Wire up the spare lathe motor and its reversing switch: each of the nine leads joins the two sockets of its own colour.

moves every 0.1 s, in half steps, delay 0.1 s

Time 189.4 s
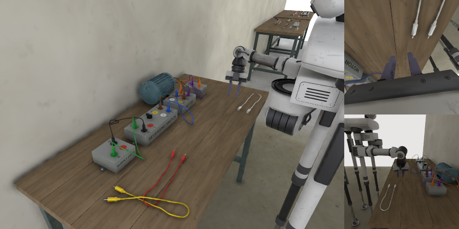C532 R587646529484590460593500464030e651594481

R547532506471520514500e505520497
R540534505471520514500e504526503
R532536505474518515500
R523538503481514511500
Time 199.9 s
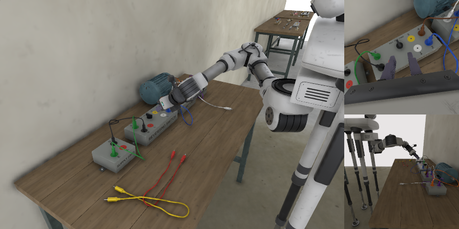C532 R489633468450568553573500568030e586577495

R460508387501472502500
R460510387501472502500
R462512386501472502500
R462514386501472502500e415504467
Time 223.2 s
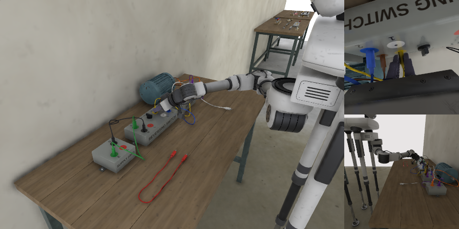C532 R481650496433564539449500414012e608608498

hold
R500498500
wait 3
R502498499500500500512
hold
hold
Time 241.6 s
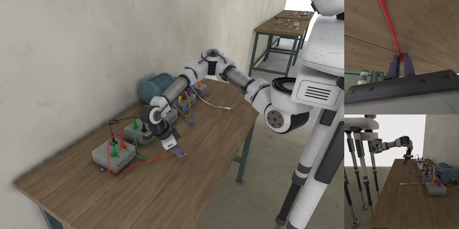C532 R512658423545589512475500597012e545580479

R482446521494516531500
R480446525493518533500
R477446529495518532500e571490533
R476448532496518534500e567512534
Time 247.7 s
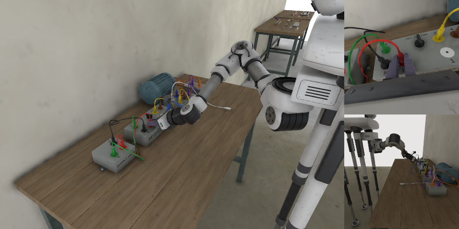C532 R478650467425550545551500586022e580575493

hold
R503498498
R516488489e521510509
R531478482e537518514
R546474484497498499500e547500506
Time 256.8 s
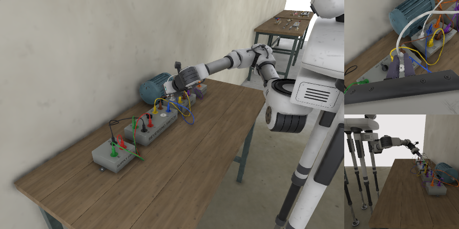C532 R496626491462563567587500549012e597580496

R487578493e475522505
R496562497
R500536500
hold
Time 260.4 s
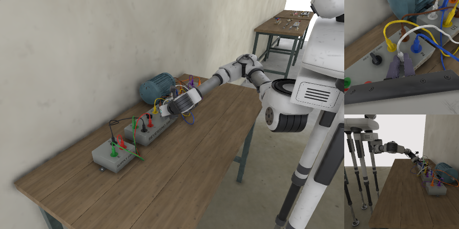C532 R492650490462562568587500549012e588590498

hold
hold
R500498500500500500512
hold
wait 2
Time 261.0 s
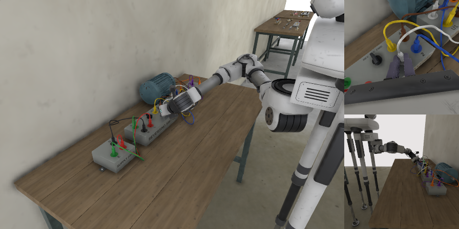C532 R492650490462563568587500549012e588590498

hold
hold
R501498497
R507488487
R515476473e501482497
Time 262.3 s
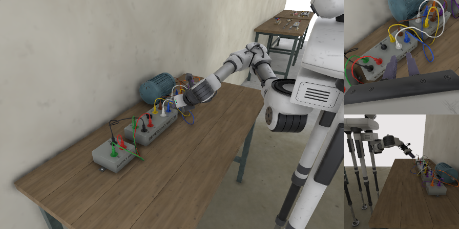C532 R510627469461563568587500549024e593577495

hold
R500500500
hold
R500500500
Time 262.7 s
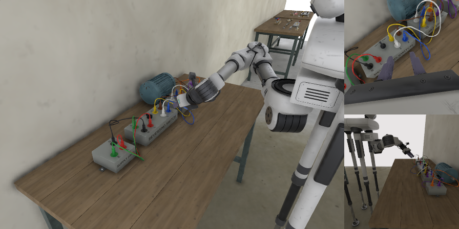C532 R511626468462563568587500549040e594577495

hold
hold
hold
hold
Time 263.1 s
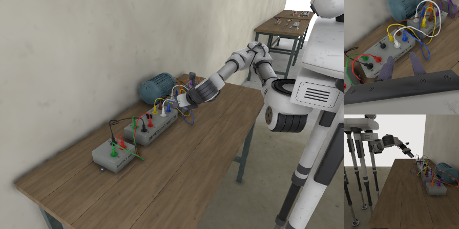C532 R511626468462563568587500549040e594577495

hold
hold
hold
hold
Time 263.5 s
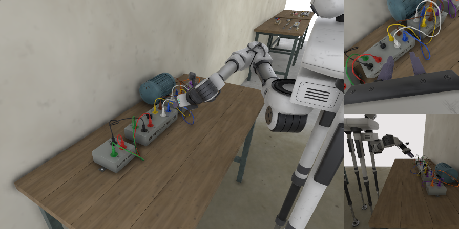C532 R511626468462563568587500549040e594577495

done
